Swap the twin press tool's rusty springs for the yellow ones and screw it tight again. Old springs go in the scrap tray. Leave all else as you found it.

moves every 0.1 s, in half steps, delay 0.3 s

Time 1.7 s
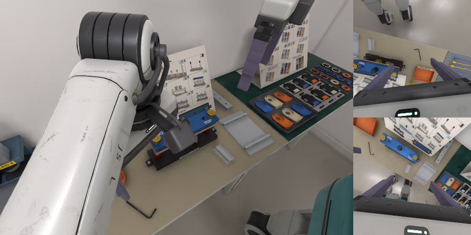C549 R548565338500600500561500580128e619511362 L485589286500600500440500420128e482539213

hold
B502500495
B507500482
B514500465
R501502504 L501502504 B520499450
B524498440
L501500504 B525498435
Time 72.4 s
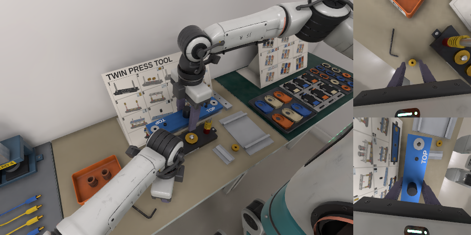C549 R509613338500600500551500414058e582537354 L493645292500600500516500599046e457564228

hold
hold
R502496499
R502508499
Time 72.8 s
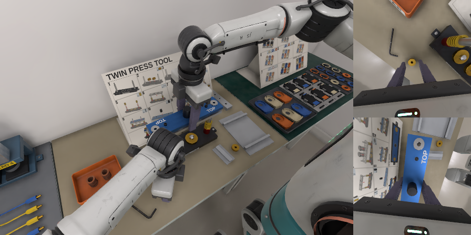C549 R509614338500600500551500414058e582537355 L494644292500600500516500599046e456564228

R502516499
R500514500
R502510499
R502508499
R502510499
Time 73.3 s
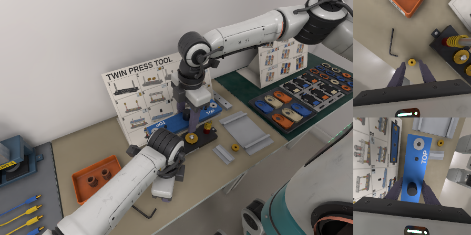C549 R509618338500600500551500414058e581540355 L494644292500600500516500599046e456564228

R502510499
R502512499
R502510499
R502508499
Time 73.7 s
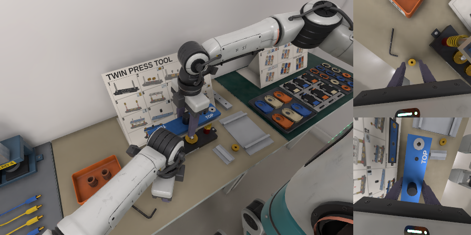C549 R509624338500600500551500414058e581542355 L494644292500600500516500599046e456564228

R502518499500500500530
R502510499
hold
hold
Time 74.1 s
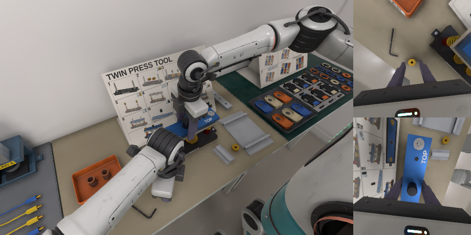C549 R509629338500600500551500414058e580545355 L494644292500600500516500599046e456564228

hold
hold
hold
hold
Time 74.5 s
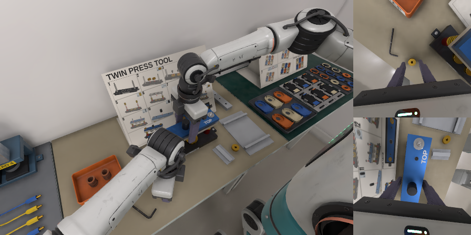C549 R509629338500600500551500414088e580545355 L494644292500600500516500599046e456564228

hold
hold
hold
R499502498
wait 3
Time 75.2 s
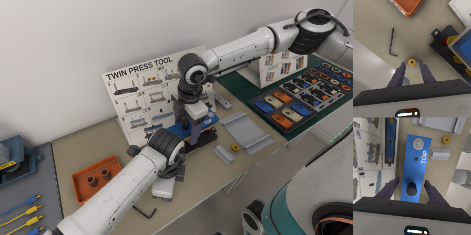C549 R509630338500600500551500414088e580545355 L494644292500600500516500599046e456564228

R500474500
R500446500500500500495
R502424499e507452495
R509414496500498500484
R530424487
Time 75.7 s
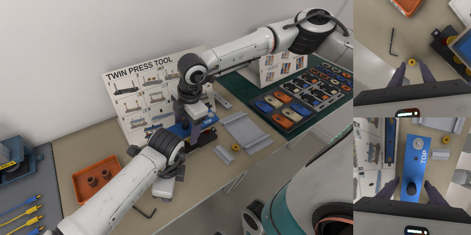C549 R509626338500600500551500414088e581543355 L494644292500600500516500599046e456564228

R553448478499496498477
R584484474499496498500
R605518477500496500490
R612546484499496498500
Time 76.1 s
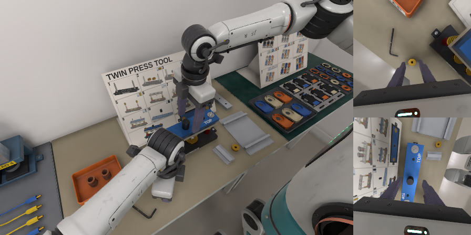C549 R513610336499600500552500415062e587532357 L494644292500600500516500599046e456564228

R610564491499496498500
R604578499499496498500
R595586508499496498500
R584592513499496498500
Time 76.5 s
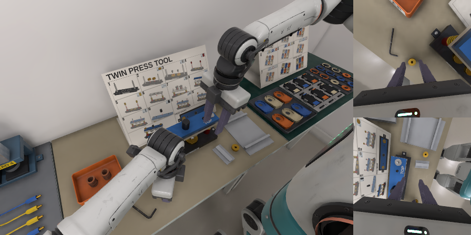C549 R535615332499600500555501417047e603531367 L494644292500600500516500599046e456564228

R568594514499496498500e533540521
R544578511499496498500
R522556507
R508530502
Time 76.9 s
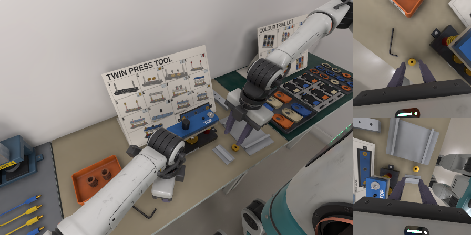C549 R555634334499600500558500418047e613539374 L494644292500600500516500599046e456564228

hold
hold
hold
hold
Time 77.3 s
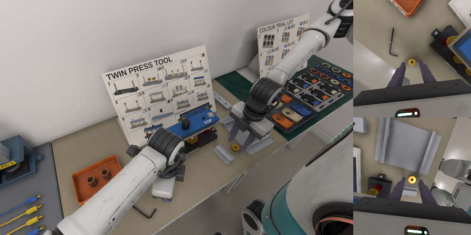C549 R560645335500600499559500419047e614543375 L494644292500600500516500599046e456564228

R501510502 L500512500
R501522502 L500522500
R500526500502500499500 L500526500
R500522500502500499460 L500522500500500500460
R500514500500500500460 L499514498500500500460
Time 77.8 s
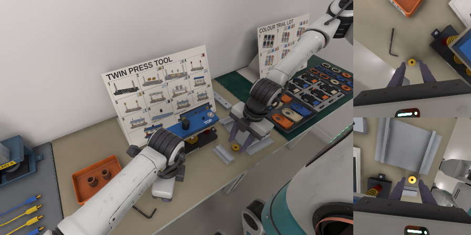C549 R560646335500600499559500419047e614544375 L494646292500600500516500599046e457564229

R500504500500500500460 L500504500500500500460
L500500500500498500460
hold
R500500500500500500473
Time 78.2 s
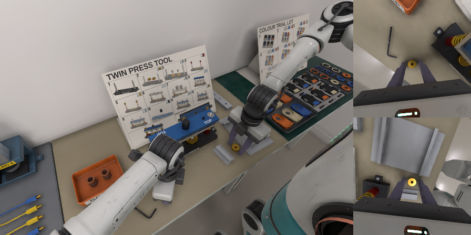C549 R560650335500600500559500419047e612546375 L494650292500600500516500599029e457566229

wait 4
L498500501
hold
hold
R498478501500486500500 L500480500500496500500
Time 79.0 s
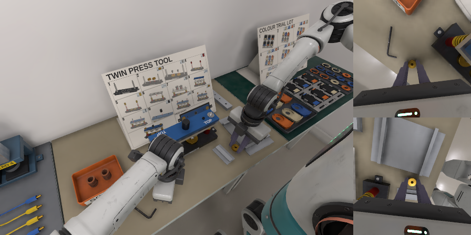C549 R560650335501600500559500419027e612546375 L494650292500600500515500599027e457566229

R497456502500466500500 L499456503500488500500
R490436507500438500500 L494430516501474502500
R482428512500414500500 L490414531500460500500
R472426519500402500500e507460493 L487408548500452500500
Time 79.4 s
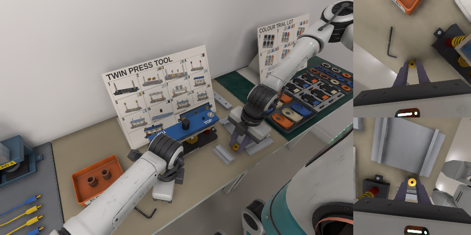C549 R559645335500600500568500427027e613543375 L494645292500600500511500599027e457564228

R464430522500400500500e499468491 L481410561500450500500
R459432525500398500500e495480493 L479418572500450500500
R454438529500398500500e491488494 L476426579500450500500
R449442532500398500500 L476440582500454500500e505474572
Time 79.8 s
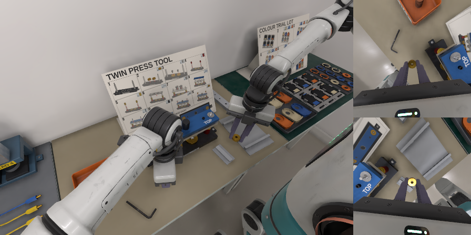C549 R555631338500600500598500479027e615535373 L491628300500600500482500598027e456559235

R446446534500398500500 L478456578500458500500e507478568
R443454537500400500500 L485482559501468502500e507490549
R444466536503404501500 L489504537501480502500e504500527
R456486528503420501500 L494510516501490502500
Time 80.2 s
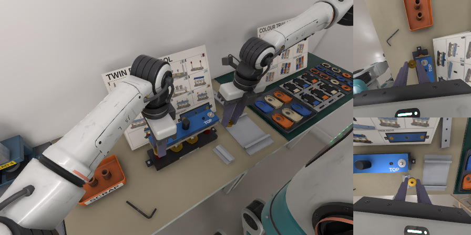C549 R544618345500600500585500553027e612533372 L486613317500600500448501585027e457554251

R470504520501444502500 L498504504
R485508510501470502500
hold
R500500500
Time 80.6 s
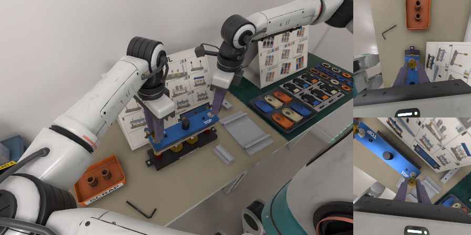C549 R533612352500600500533500595027e605536370 L484613324500600500437500577027e458554255

hold
hold
hold
R500510500500490500500 L500510500500484500500
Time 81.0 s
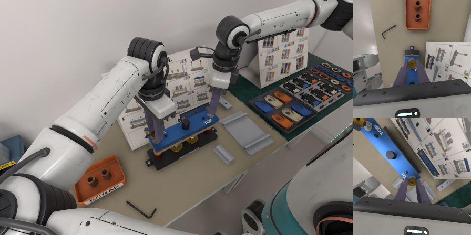C549 R533613352500600500528500596027e605536370 L484613324500600500437500577027e458554255

R498520501500480500500 L500520500500470500500
R498522501500484500500 L500524500500478500500
R500518500500500500500 L502520499502498499500
R500510500500544500500 L502510499502544499500
R500504500500588500500 L500506500500588500500
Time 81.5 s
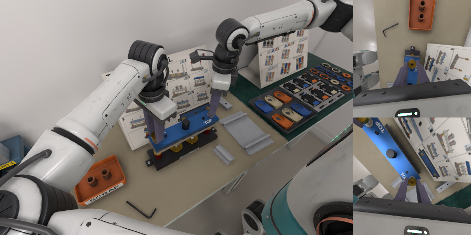C549 R532616353500600500520500598027e605539371 L484616324500600500427500568027e458555254

R500504500500608500500 L500506500500608500500
R500504500500612500500e498484494 L500506500500612500500
R500504500498612501500 L500506500500614500500e499494498
R500504500498612501500 L500506500500614500500
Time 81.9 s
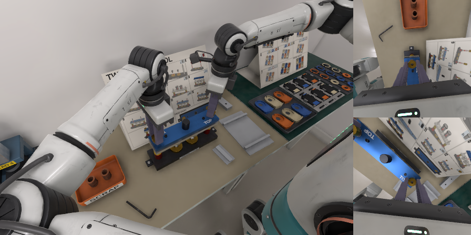C549 R532617353500600500559500581027e604538370 L484617324500600500461500592027e458556254

R500504500500612500500 L500506500500614500500
R500504500500612500500 L500506500500614500500
R500504500498614501500e498480494 L500506500500614500500
R500504500498612501500 L500506500500614500500
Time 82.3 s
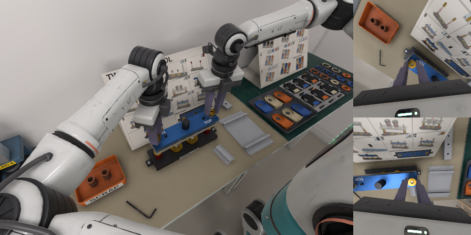C549 R532617353500600500600500510027e604534369 L484617324500600500543500590027e458556254

R500504500500612500500 L500506500500614500500
R500504500500612500500 L500506500500614500500
R500504500500612500500 L500506500500614500500
R500504500500612500500e497476488 L500506500500612500500
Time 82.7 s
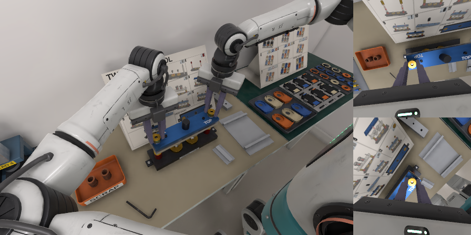C549 R533617353500600500573500432027e603530368 L484617324500600500596500527027e458556254

R500504500500612500500 L500506500500612500500
R500504500500612500500 L500506500500614500500
R500504500500612500500 L500506500500614500500e500496500
R500504500500612500500 L500506500500614500500
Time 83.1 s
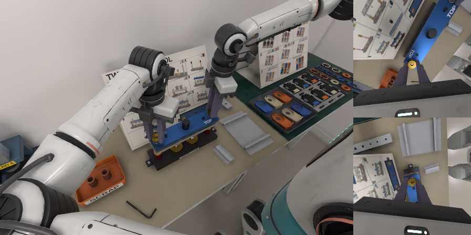C549 R533617353500600500497500400027e602526365 L484617324500600500585500447027e458556254

R500504500500612500500e492472481 L500506500500614500500
R500504500500612500500 L500506500500614500500
R500504500500612500500 L500506500500614500500
R500504500500610500500 L500506500500614500500
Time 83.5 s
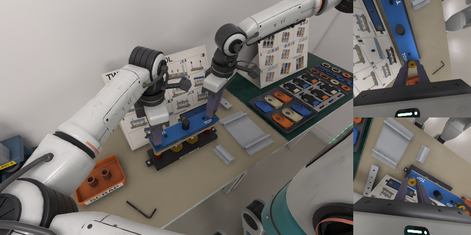C549 R533618352500600500423500436027e601521362 L484617324500600500516500401027e457556254

R500504500500610500500 L500506500500614500500
R500504500500612500500 L500506500500614500500
R500504500500612500500e493484483 L500506500500612500500e500496500
R502504499500604500500 L500506500500606500500
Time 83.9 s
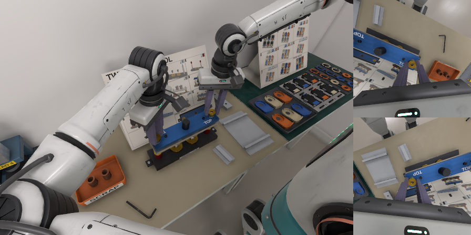C549 R533618352500600500401500514027e599515357 L484617324500600500436500423027e458556254

R502502499500566500500 L500506500500566500500
L500506500500524500500
hold
hold
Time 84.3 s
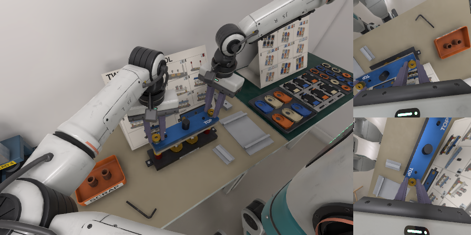C549 R532618353500600500440500580027e597512353 L484617324500600500401500489027e457556254

R502504499500500500512 L500506500500502500512
hold
hold
hold
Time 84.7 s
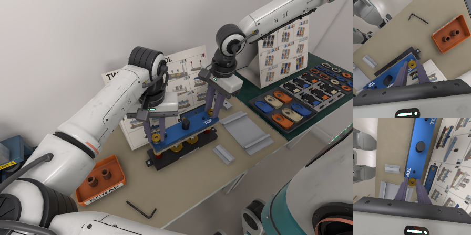C549 R532618353500600500444500583027e597512353 L484617324500600500400500494027e457556254

L500504500500500500500
R500500500500498500500
R500498500500490500500 L500498500500492500500
R500498500500452500500 L500500500500454500500
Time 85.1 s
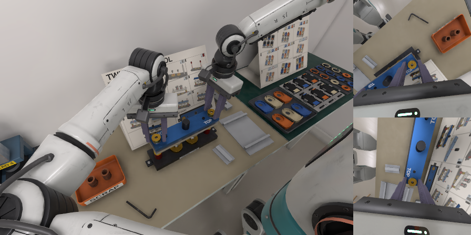C549 R533618352500600500444500583039e597512353 L484618324500600500400500494039e457556254

R500500500500412500500 L500500500500412500500
R500500500500392500500 L500500500500392500500
R498500501500390500500 L498500501500388500500
R498500501500390500500e505516514 L500500500500388500500e500496500
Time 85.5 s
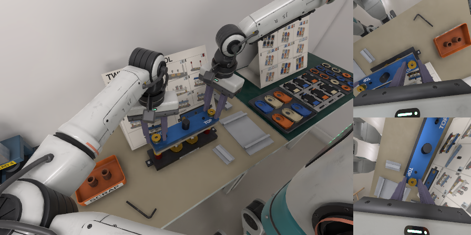C549 R533618352500600500419500558039e599514356 L484618324500600500408500461039e458556254

R500500500500388500500e509526520 L500500500500388500500
R500500500500388500500 L500498500500388500500
R501502502500390500500 L500500500500390500500
R500500500500390500500 L500500500500390500500
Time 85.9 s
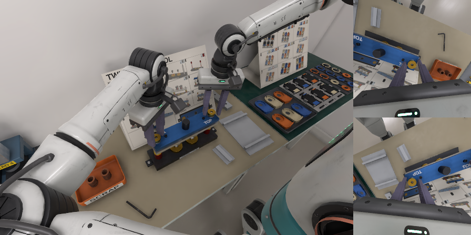C549 R533618352500600500403500477039e601520361 L484618324500600500469500405039e458556254

R499500498500388500500 L500500500500388500500
R500500500500388500500e505518511 L500500500500388500500e500496500
R501500502498388501500 L500500500500388500500
R500500500498388501500 L500500500500388500500
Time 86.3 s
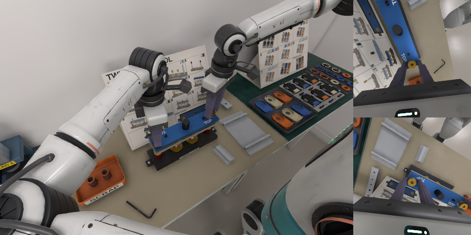C549 R533618352501600500452501412039e602526365 L484618324500600500550500413039e458557254

R500502500500390500500 L500500500500388500500
R500500500500390500500 L500500500500390500500
R500500500500388500500e505514507 L500500500500390500500e499496498
R500500500500388500500 L500500500501388502500
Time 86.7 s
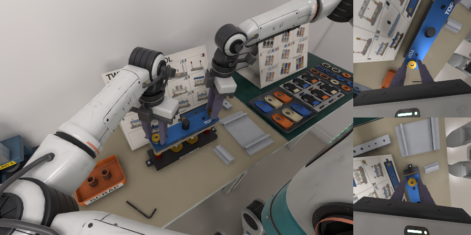C549 R533618353500600500534500406039e604531368 L484618324500600499598500480039e458556254

R499500498500388500500 L500498500501388502500
R500500500500390500500 L500500500500388500500
R500500500500390500500 L500500500500388500500
R500500500500388500500e502510503 L500500500500390500500
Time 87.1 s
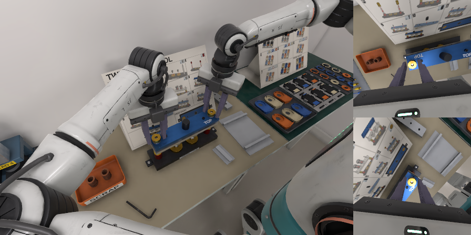C549 R533618353500600500593500463039e604535369 L484618324500600500580500560039e458556254

R502500499500388500500 L500500500500390500500e499494498
R500500500500388500500 L500500500500388500500
R500500500500388500500 L501500502500388500500
R500500500500390500500 L500500500500388500500
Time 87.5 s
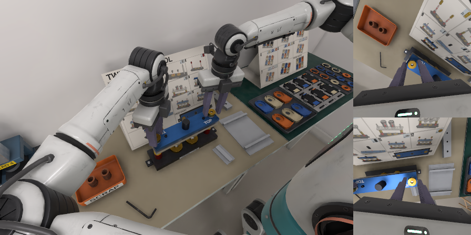C549 R533618352500600500589500545039e605538370 L484618324500600500508500600039e457556254

R500500500500398500461e498506501 L500500500500396500461
R500500500501436502500 L500500500500436500500
R500500500501476502500 L500500500500478500500
hold
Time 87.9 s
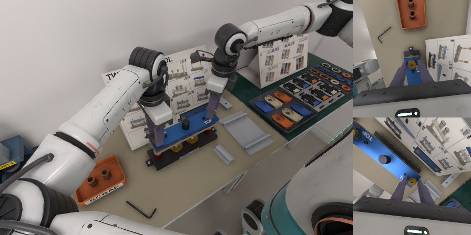C549 R533617353500600499522501597039e605541371 L484618324500600500428500569039e457556254

hold
hold
hold
hold
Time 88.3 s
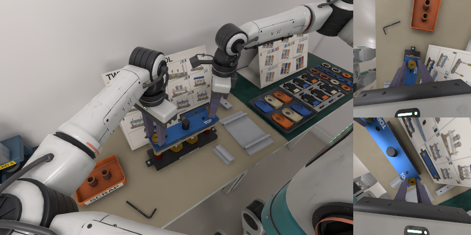C549 R533617353499600500518500598027e605541371 L484618324500600500425500566039e458556254

hold
hold
R500500500500508500500 L500500500500508500500
R500500500500548500500 L500500500500546500500
R500500500500590500500 L500500500500588500500
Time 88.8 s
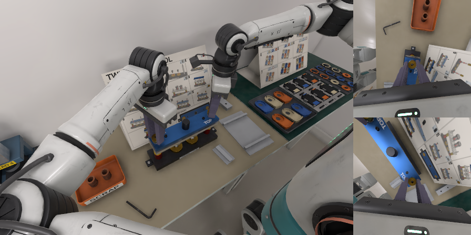C549 R533617353499600500518500598027e605541371 L484618324500600500426500567027e457556254

R500500500499608498500 L500500500500608500500
R500500500499610498500 L500500500500612500500
R500500500500610500500e497482495 L500500500500612500500e498494501
R500500500500612500500 L500500500500612500500
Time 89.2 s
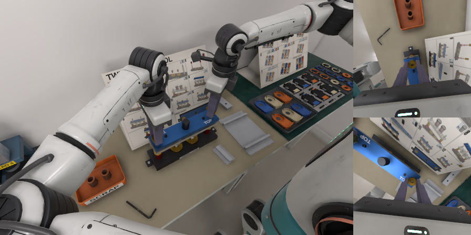C549 R533617352500600500567500574027e605539371 L484618324500600500472500596027e457556254

R501500502500612500500 L500500500500612500500
R501500502500612500500 L500500500500612500500
R501500502500612500500e497480492 L500500500500610500500
R501500502500612500500 L500500500500610500500
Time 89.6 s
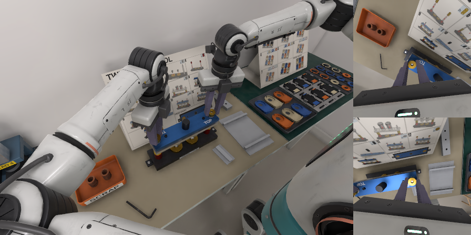C549 R532618352500600500600500499027e605536370 L484618324500600500553500585027e457556254

R501500502500612500500 L500500500500612500500
R503500501500612500500 L500500500500612500500e500496500
R503500501500612500500 L500500500500612500500
R503500501500612500500e499478491 L500500500500612500500
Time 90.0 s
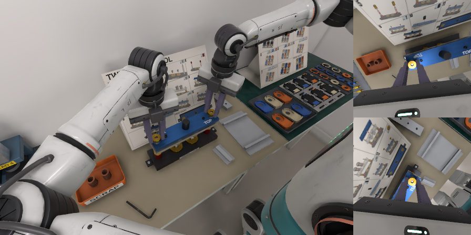C549 R532618352500600500565500424027e604532368 L484618324500600500599500517027e458557254

R503500501500612500500 L500500500500612500500
R503500501500610500500 L500500500500612500500
R503500498500610500500e495474486 L500500500500612500500
R503500498500612500500 L500500500500612500500e500494500
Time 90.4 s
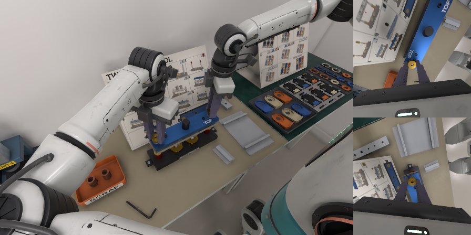C549 R532618353500600500486500401027e603528366 L484618324500600500578500437027e458556254

R503500498500612500500 L500500500500612500500
R503500498500612500500 L498500501500610500500
R503500498498612501500 L498500501500610500500
R502500496498610501500 L498500501500612500500
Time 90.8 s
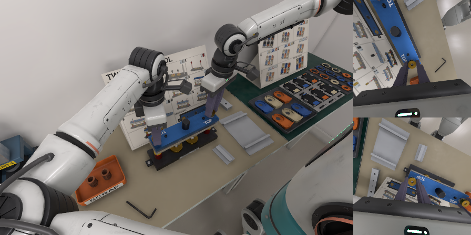C549 R532618353500600501417500444027e602523363 L484618324500600500504500400027e458556254

R501500497497610499500e489472476 L498500501500612500500
R501500497497612499500 L498500501500612500500
R501500497500612500500 L498500501500612500500e500496500
R501500497500604500500 L498500501500604500500
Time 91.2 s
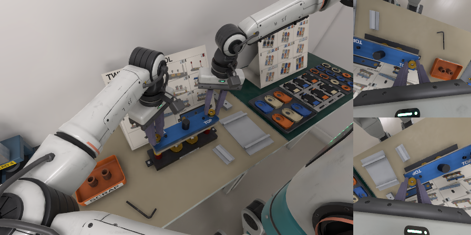C549 R533618353500600500403500525027e600517359 L484618324500600500428500430027e458556254

R501500497500564500500 L498500501500564500500
R499500498500522500500 L498500501500522500500
hold
hold
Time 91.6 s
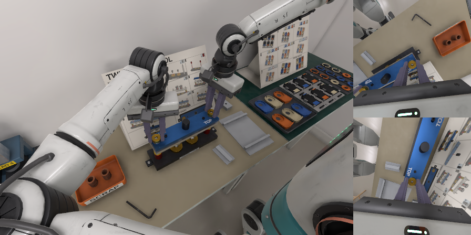C549 R533618353500600500442500581027e598512354 L484618324500600500400500493027e458556254

R499500498500500500512 L500500500500500500512
hold
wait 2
R500500500500490500500 L500500500500492500500
R500500500500452500500 L500500500500452500500
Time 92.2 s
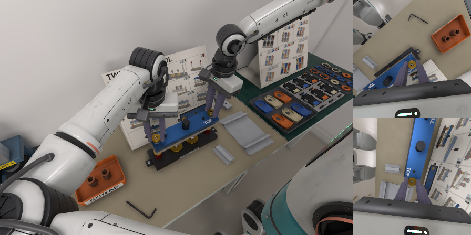C549 R533618352500600500444500583039e598512354 L484618324500600500400500495038e458556254

R501500502500412500500 L500500500500410500500
R501500502500392500500 L500500500500392500500
R500500500500388500500 L500500500500390500500e499494498
R500500500500388500500 L500500500500388500500
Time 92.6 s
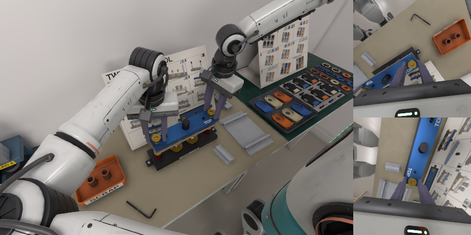C549 R533618352500600500425500566039e599515357 L484618324500600500405500470039e458556254

R500500500500390500500 L500500500500388500500
R500500500500390500500 L500502500500388500500
R500500500500388500500 L500500500500388500500
R500500500501388502500e506518513 L500500500500390500500
